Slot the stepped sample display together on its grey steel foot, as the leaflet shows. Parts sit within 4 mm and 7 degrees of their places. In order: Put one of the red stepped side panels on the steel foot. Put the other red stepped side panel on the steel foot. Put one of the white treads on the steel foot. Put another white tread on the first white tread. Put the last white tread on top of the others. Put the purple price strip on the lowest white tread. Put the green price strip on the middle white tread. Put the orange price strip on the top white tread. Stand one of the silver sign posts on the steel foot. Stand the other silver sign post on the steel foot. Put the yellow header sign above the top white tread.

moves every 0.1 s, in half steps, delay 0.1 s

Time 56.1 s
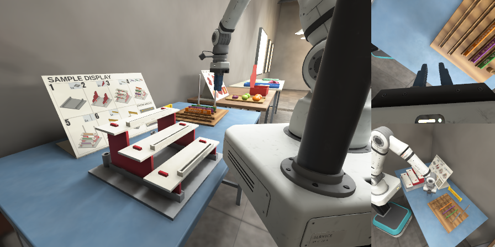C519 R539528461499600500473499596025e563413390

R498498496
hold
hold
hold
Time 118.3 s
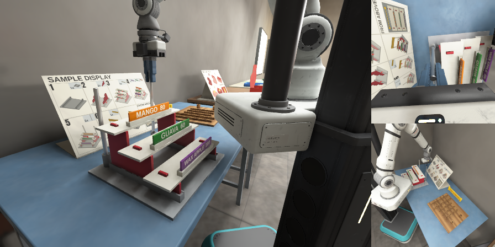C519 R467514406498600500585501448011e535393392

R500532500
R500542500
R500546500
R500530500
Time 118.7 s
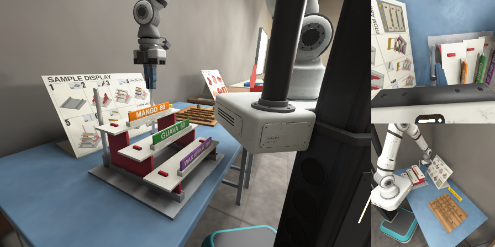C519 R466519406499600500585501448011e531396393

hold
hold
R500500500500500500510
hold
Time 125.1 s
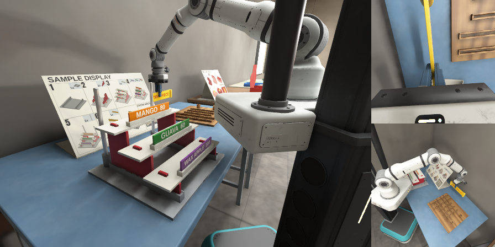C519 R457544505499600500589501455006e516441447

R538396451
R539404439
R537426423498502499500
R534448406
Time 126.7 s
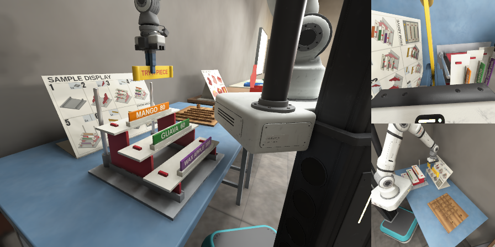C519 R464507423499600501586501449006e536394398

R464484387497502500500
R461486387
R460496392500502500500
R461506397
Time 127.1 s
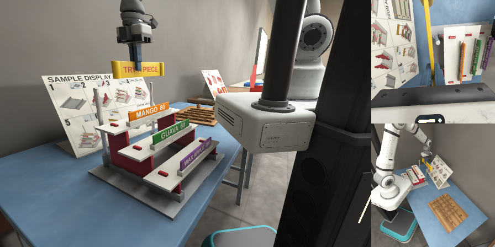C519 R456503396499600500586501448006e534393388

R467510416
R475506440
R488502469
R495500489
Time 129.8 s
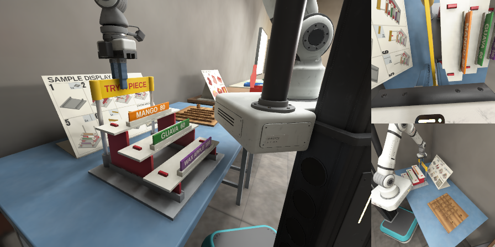C519 R449516379499600500585501448016e523400381

hold
hold
R500488500
R500476500
R501462498
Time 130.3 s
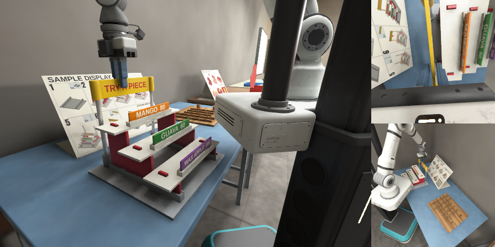C519 R449514379499600500585501448016e523400381

R504456498500500500540
R518464489500500500540
R535474479500500500540
R551476468500500500538
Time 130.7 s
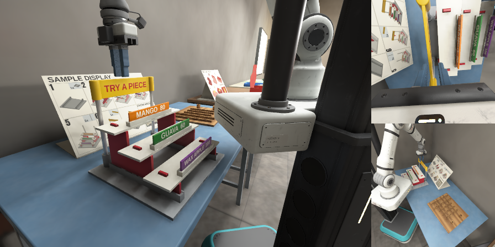C519 R452507377499600500586501448027e528396381

R556476464
R550480469
R536484477
R518492489
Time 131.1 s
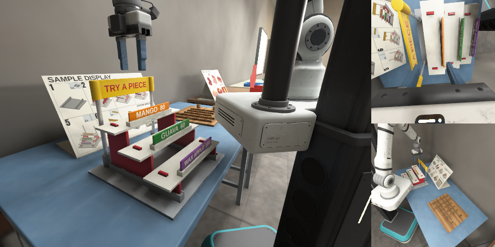C519 R462502371499600500585501448058e539391378

hold
hold
hold
hold
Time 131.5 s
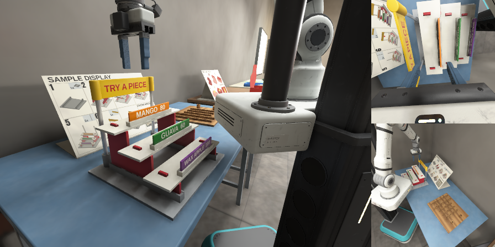C519 R464502370499600500586501448060e541390378

hold
hold
hold
hold
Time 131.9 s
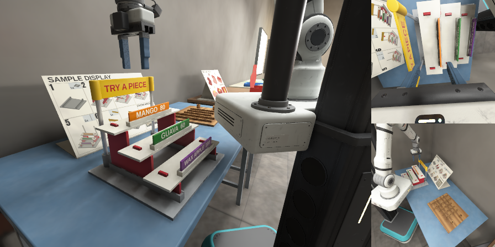C519 R464502370499600500586501448060e541390378

hold
hold
hold
hold
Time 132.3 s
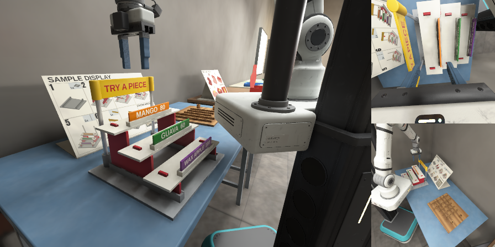C519 R464502370499600500586501448060e541390378

done
